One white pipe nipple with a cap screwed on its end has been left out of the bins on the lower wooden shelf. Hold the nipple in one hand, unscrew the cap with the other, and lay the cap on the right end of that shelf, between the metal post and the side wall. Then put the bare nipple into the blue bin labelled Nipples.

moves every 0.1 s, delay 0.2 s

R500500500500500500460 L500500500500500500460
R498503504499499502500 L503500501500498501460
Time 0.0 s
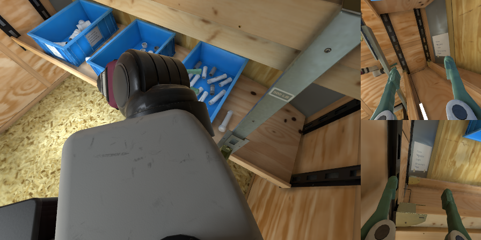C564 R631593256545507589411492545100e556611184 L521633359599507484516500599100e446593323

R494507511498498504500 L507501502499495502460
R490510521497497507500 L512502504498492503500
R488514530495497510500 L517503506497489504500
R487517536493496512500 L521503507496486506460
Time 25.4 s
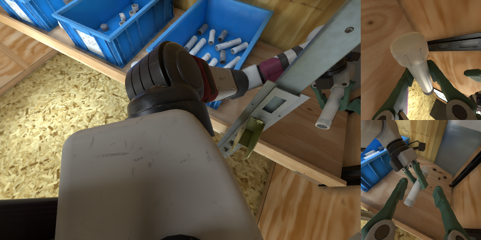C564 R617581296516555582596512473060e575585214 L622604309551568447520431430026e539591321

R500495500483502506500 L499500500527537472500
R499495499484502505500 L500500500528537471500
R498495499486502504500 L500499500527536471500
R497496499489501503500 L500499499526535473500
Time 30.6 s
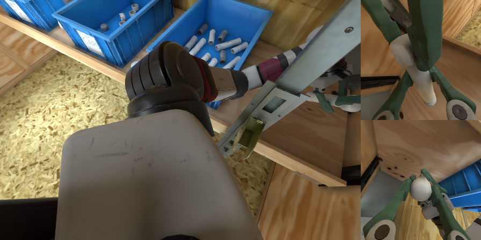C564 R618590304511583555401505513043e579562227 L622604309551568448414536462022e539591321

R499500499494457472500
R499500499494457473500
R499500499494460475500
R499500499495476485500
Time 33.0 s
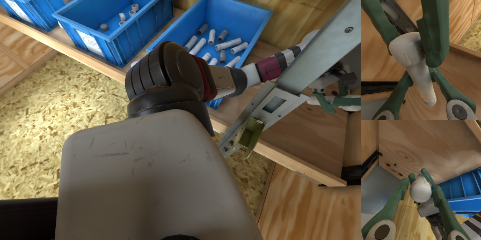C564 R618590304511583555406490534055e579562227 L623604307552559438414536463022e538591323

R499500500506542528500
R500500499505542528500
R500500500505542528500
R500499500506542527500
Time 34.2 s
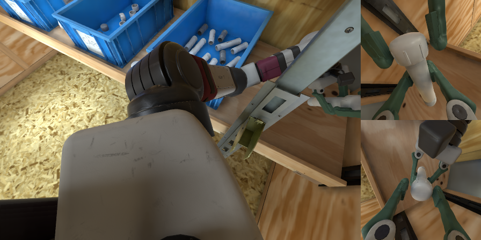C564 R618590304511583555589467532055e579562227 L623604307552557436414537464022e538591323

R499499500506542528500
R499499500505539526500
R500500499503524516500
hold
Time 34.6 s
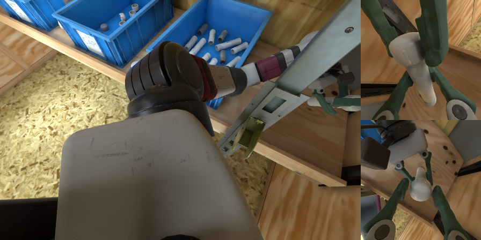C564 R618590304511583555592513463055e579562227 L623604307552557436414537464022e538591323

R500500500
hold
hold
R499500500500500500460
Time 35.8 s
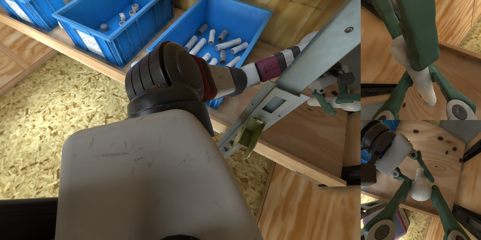C564 R618590304511583555588517457042e579561227 L623604307552557436414537464022e538591323

R500499500499490493500
R500500499497480486500
R499500499496470480500
R499500500495462475500
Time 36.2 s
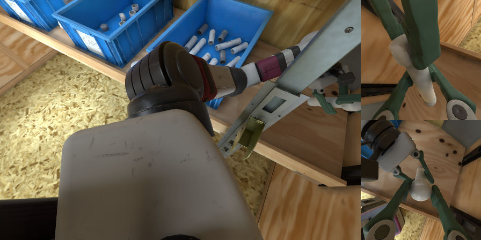C564 R618590304511583555595506471042e579562227 L623604307552557436414537464022e538591323

R499500500495459473500
R499499500494459473500
R499500500494458473500
R499500500494458473500
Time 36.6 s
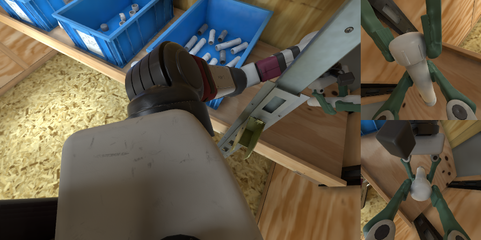C564 R618590304512583555590467530042e578562227 L623604307552557436414537463022e538591323

R499500499494459474500
R499500499494458474500
R499500499494458473500
R499500499494459473500
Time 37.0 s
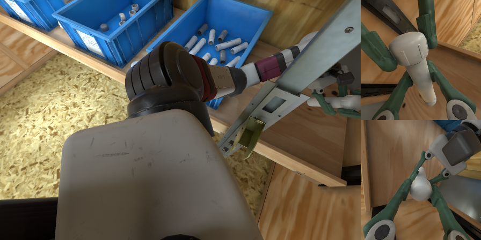C564 R618590304511582556535444576042e579562227 L623604307552557436414537463022e538591323

R499500499494459473500
R499500499494459473500
R499500499494459472500
R499500499494458472500
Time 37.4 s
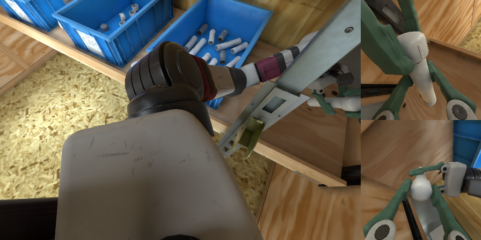C564 R618590304511583555461452579042e579562227 L623604306552557436415537464022e538591323

R499501499494459473500
R500501499494459473500
R500500499494459473500
R500500499494459473500
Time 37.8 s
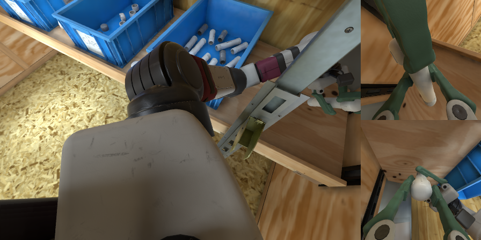C564 R618590305511583555408487538042e579562227 L623604307552557436415537464022e538591323

R499500498494459473500
R499500499494458473500
R499501499494458473500
R499500499494458473500
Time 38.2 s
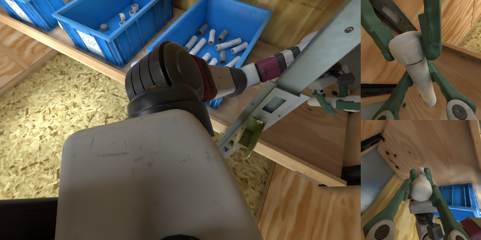C564 R618590304512582555407529476042e579562227 L623604307552557436414537463021e538591323

R500500499494459473500
R500500499493459473500
R500500499493459473500
R500500499494461475500
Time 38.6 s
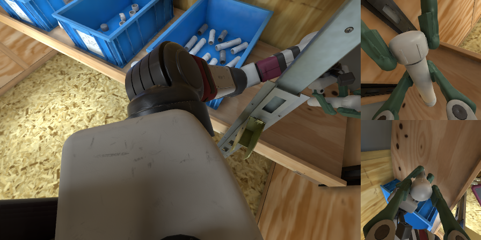C564 R618590304511582556458555427042e579562227 L623604307552557436414536463021e538591323

R500500499496476484500
hold
hold
hold
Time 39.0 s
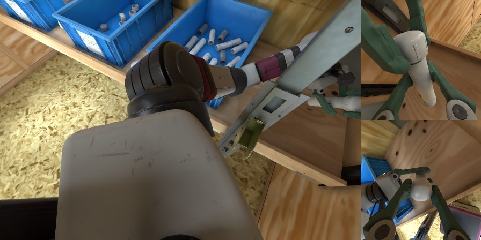C564 R618590304511582556502556417042e579562227 L623604306552557436414537463021e538591323

R500500500499500500513
hold
R500500499
hold
hold
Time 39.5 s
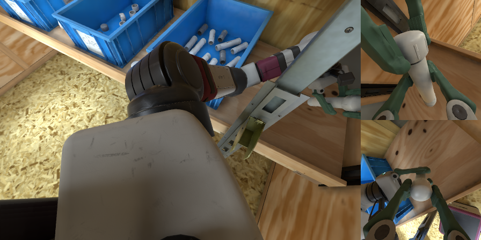C564 R618590304511583555502555417046e579562227 L623604307552557436414537464021e538591323

hold
R499499500501510507500
R499499500504529519500
R500500500506541526500
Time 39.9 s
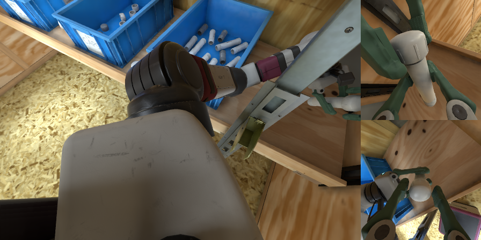C564 R618590304511583555499555417055e579561227 L623604307552557436414537464021e538591323

R500500500506544529500
R500500500506544530500
R500500500506544529500
R500499500506545529500
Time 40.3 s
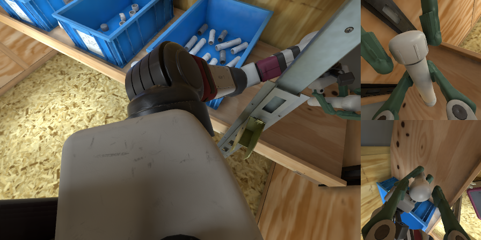C564 R618590304511583555433547443055e579562227 L623604307552557436414537464021e538591323

R499499500506545530500
R499500500506544529500
R500500499506544529500
R500500500506545530500
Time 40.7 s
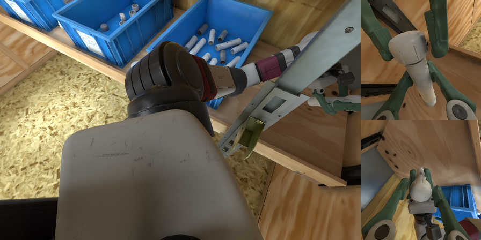C564 R618590304511583555401503515055e579562227 L623604307552557436414537464021e538591323

R500500500506545530500
R500499500506544529500
R500499500506544529500
R500500500506545529500
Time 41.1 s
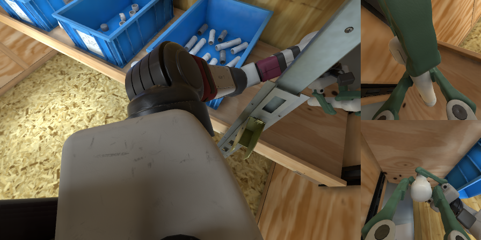C564 R618590304511583555441461570055e579562227 L623604307552557436414537464021e538591323

R499500499506545529500
R499500499506544530500
R500500500506544530500
R500499500505545529500
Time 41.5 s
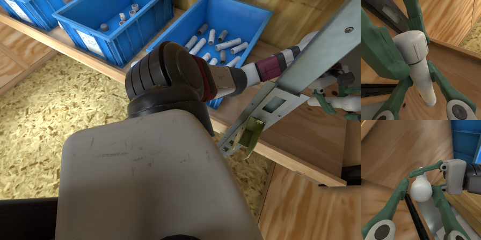C564 R618590304511583555509444582055e579562227 L623604307552557436414537464021e538591323

R500499500505545529500
R499499500506545530500
R500500500506544530500
R500500500506544529500
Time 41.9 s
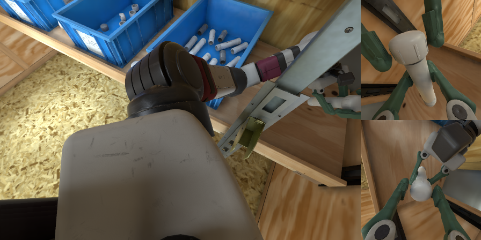C564 R618590304511583555579459546055e579562227 L623604307552557436414537464021e538591323

R500500500506545529500
R499500499505535523500
R499500499502516511500
R500500500
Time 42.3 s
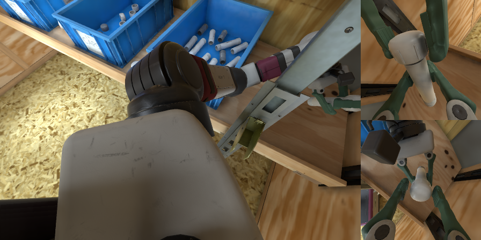C564 R618590304511583555598499481055e579562227 L623604307552557436414537464021e538591323

hold
R500499500500500499460
R500499499500500499460
R499500500500500500460
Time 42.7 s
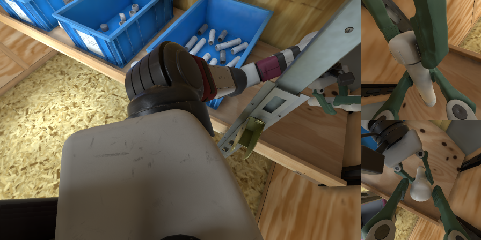C564 R618590304511583555596505474055e579562227 L623604307552557436414537464021e538591323

hold
hold
R500499500500499500460
R500499499500499500460
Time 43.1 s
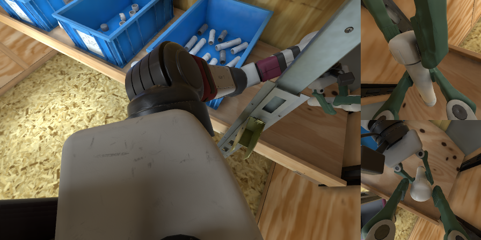C564 R618590304511583555596504474049e579562227 L623604307552557436414537464021e538591323

R500500499500500500490
R500500500500500500490
R500500500500500500490
R499499500499490493500
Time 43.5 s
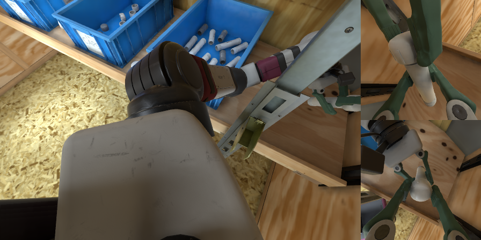C564 R618590304511583555596504474043e579561227 L623604307552557436414537464021e538591323

R499499499497472481500
R499499499495459473500
R499500500494455471500
R499500500494455471500
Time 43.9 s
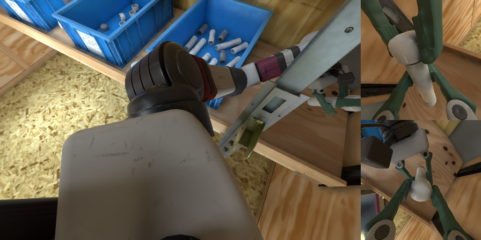C564 R618590304512583555599485502043e579562227 L623604307552557436414537464021e538591323

R499499499494455472500
R499499499493455472500
R499500499493455471500
R499500499493455471500
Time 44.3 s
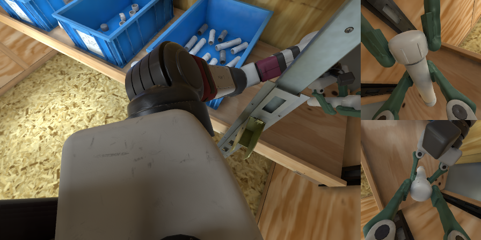C564 R618590304511582555559450563043e579562227 L623604307552557436414536463021e538591323

R499500499493455471500
R499500499493455471500
R499500498493456471500
R499500498494456471500
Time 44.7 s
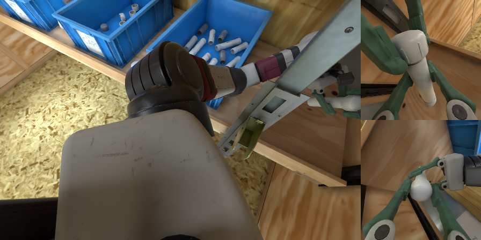C564 R618589304511583555481447583043e579562227 L623604306552557436414537464021e538591323

R499500499494455471500
R500500499493455470500
R500500499493455470500
R500500498494455471500
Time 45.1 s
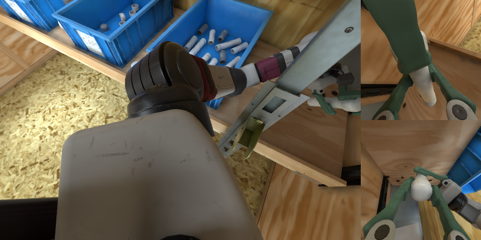C564 R618589304511583555415479549043e579562227 L623604306552557436415537464021e538591323

R500500498494456471500
R500499499494455471500
R500499499494455471500
R500499499494456470500
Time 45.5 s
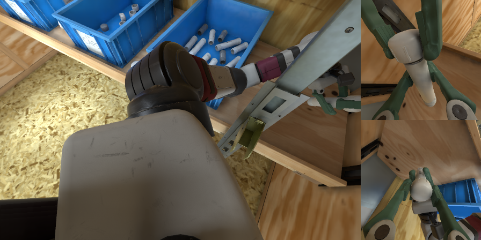C564 R618589304511583555404524483043e579562227 L623604307552557436414537464021e538591323

R500500499494456470500
R499499498495462475500
R499496497496474483500
R500496497498486491500
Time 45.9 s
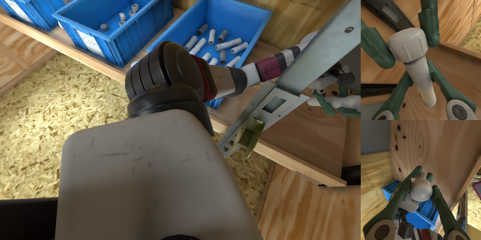C564 R618589304511583555460555426043e579562227 L623604307552557436414537464021e538591323

R500498499499495496500
R499499500500499499500
hold
hold
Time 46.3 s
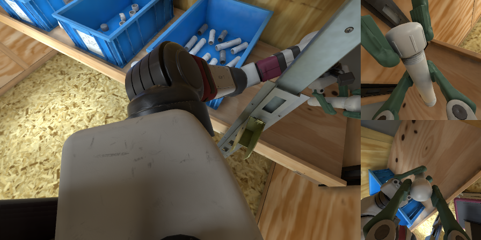C564 R618588303511583555475556421043e579562226 L623604307552557436414537464021e538591323

R500498498 L500504503
R500496497 L501508506
R499495497 L500510512501499500500
R499496497 L497509518503498501500
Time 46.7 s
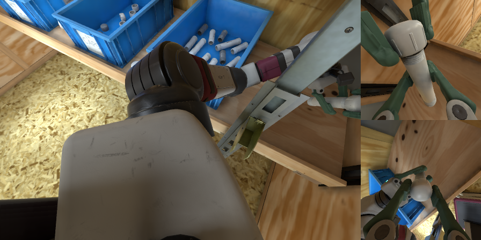C564 R618587303511583555475556421043e579563226 L623605308552557436414537464021e538591324

R500495494500501501500 L490500528505497504500
R500496492500503502500 L483490536508496506500
R501502491500507504500 L478487542509494507500
R503509491500510506500 L475489546509493507500
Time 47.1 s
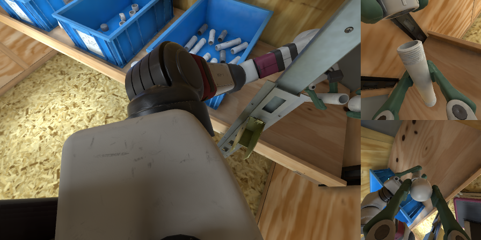C564 R618585300511583555473556421043e580564225 L620607318551562441414535463021e535588329

R504514490500512507500 L473490547510493507500
R504517489501514508500 L472489546510493508500
R502517489501515509500 L471488544510493508500
R500517489501514509500 L470488543511492508500
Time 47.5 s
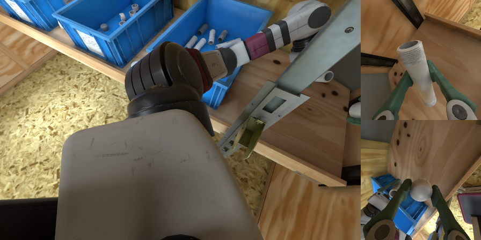C564 R619590296512584553456553427043e579569222 L609602338550575457415532458021e527582340

R499519491501514509500 L468490543511492508500
R499521494501514510500 L466491543510492508500
R498523497501514510500 L465494542510491508500
R497524498501515510500 L464496541510491508500
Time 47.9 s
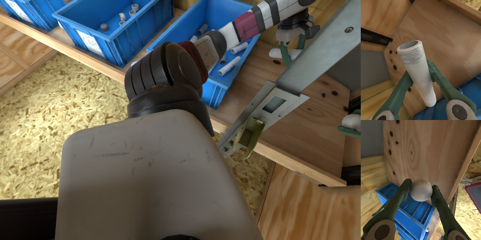C564 R619599292511585552434546441043e578575220 L595597358544586476417529453021e518575348

R496525499501515510500 L463499540510491509500
R496525501502514509500 L462503539510491509500
R495525502502514509500 L461506538509490508500
R495525502502514510500 L460508538509490508500
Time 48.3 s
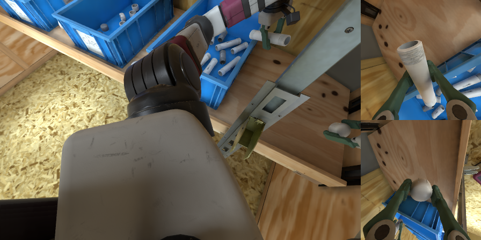C564 R618611292510585551414533461043e575581219 L577597378533594497421526445021e508570353

R494525502502514510500 L460510536509491508500
R493526503502514510500 L459511535508491508500
R493528503502514509500 L459511534508491508500
R494528503502515509500 L459511532508491508500
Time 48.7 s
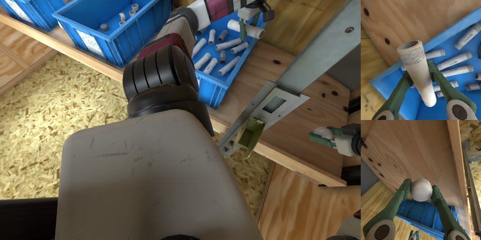C564 R616621293508585552405521479043e572585219 L561600392523597511426525438021e497567356

R493528504502515509500 L462510528507492507500
R491527504502514509500 L468508523507493506500
R491525503502513508500 L476506517505495504500
R492523502502512507500 L484503511503497503500
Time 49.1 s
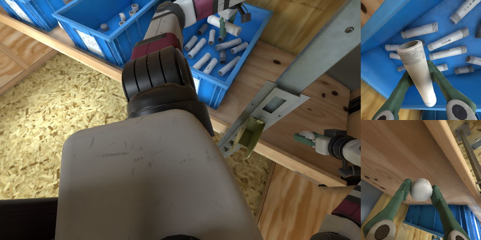C564 R612635295507585553400506505043e568589220 L542606407508596525432524431021e489565356

R495521502501510504500 L492501505502498502500
R498521502499507501500
R500517502
R500511501499501499500
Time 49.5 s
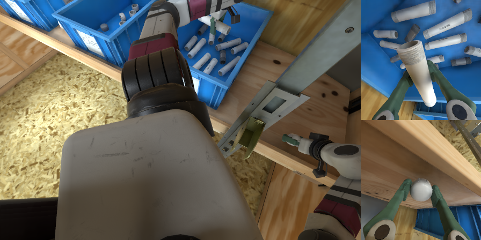C564 R610646296509585552402499520043e566590221 L538607410505596529434525429021e487565356

R500505500
R500503499499500499500
hold
R500501500500500500500
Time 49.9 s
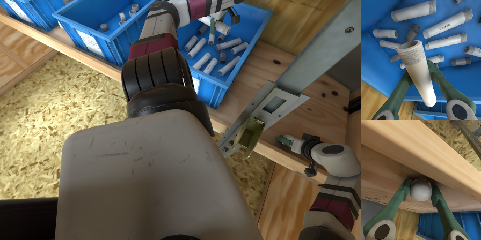C564 R610648296511585551402500521043e567589222 L538607410505596529434524429021e487565356

hold
R500500500500500500517
hold
hold
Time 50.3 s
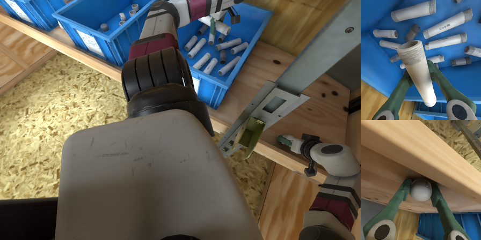C564 R610649296511585551402500521043e567589222 L538607410505596529434524429021e487565356

hold
hold
hold
R500499499 L499500500
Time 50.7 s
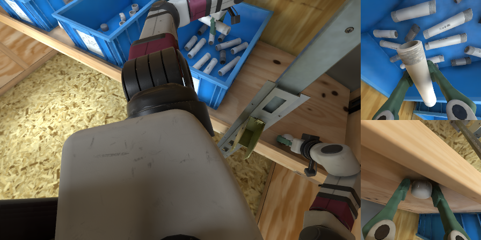C564 R610649296511585551402500521058e567589222 L538607410505596529434524429021e487565356

R500493498501500501500 L497506502
R499487497502499502500 L495513505500499500500
R499479496502498502500 L492522508501497499500
R499473493502498502540 L489529510501497499500
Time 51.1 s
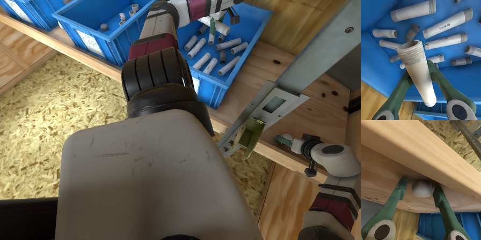C564 R610647296510585552402499521060e566591221 L537609411505596528434524429021e487566356

R499465490501499502500 L486534510501497500500
R499461488501499502500 L485538511502496500500
R499463488 L485540510502496499500
R498469490499500500500 L485538508502496499500
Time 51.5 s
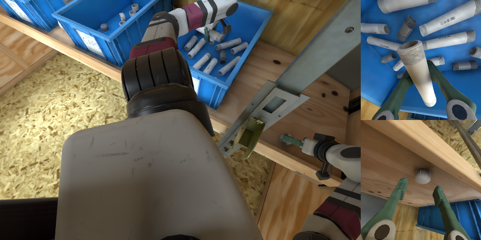C564 R609633292507584554402496518063e565594218 L532623415504596529438525426021e488574353

R499477492 L489532506502497500500
R499485494 L493527503
R500492497 L497519501
L500513500
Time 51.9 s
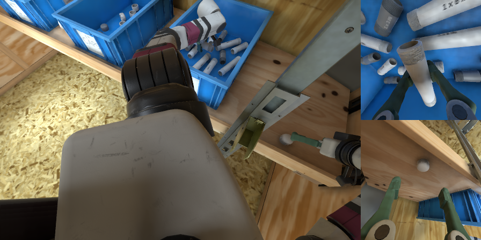C564 R609620288507584554402496518100e566594217 L526640419503595531442527423021e490582350

L500509500501500500500
L500508499501500500522
hold
L500501500
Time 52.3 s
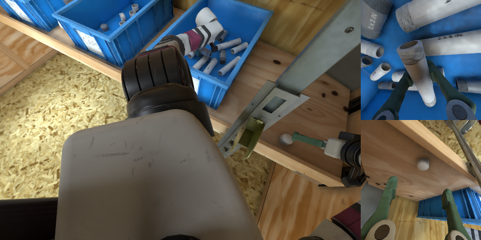C564 R608620288507584554402496518100e566594217 L526645419503595532442527424021e492584349

hold
hold
hold
hold
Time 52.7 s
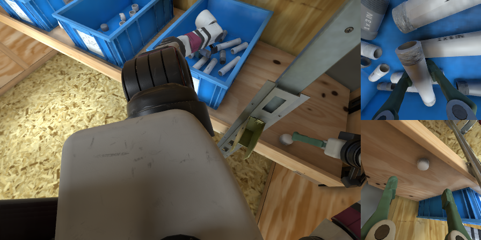C564 R608620288507584554402496518100e566594217 L526645419503595532442528424034e492585348

hold
hold
hold
L500491498
L500482498
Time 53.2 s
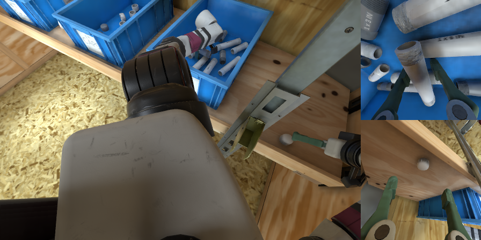C564 R608620288507584554402496518100e566594217 L526645419503595532442528424044e492585349

L500473498
L500466498499499500540
L502458501500499501540
L503453503500500501540
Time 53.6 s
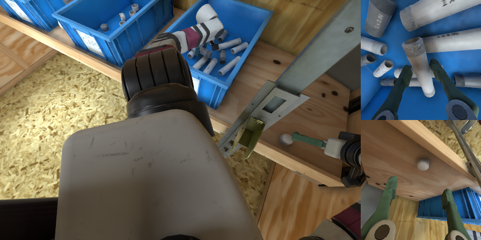C564 R608620288506584554402496518100e566594217 L526636418503595532442528424044e486579351

L503451503500500501540
L503452502500499501540
L503458501500499501540
L502465501500500501535
